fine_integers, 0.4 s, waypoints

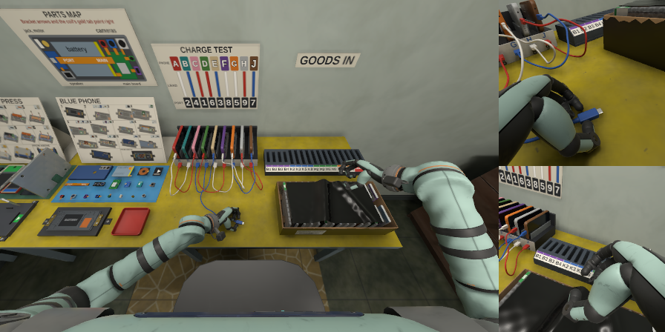R 379 -282 1014, 2 57 -82, 100 -4 0, 14, tips 14 21 90, 14 58 92, 5 37 63. L 324 40 798, -13 -56 -82, -98 22 0, 10, tips 15 -23 90, 15 -55 91, 5 -37 62. Base. Head 0 49. Camera 97 -1 1442, 62 0 -79, 0 -100 0
37928,-28185,101443,-19145,-18359,-6038,1389,1398,2064,9017,1449,5752,9180,534,3673,6261,32366,4005,79824,16305,-20417,5213,996,1469,-2334,9005,1460,-5507,9124,527,-3672,6243,0,0,0,-29,8501

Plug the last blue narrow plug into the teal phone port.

37911,-28153,101448,-19144,-18357,-6038,1413,1403,2055,9018,1370,5780,9098,533,3672,6309,32397,4017,79633,16328,-20414,5195,315,1489,-2835,9098,1471,-5100,9214,524,-3672,6220,-1,-2,-1,-23,8498
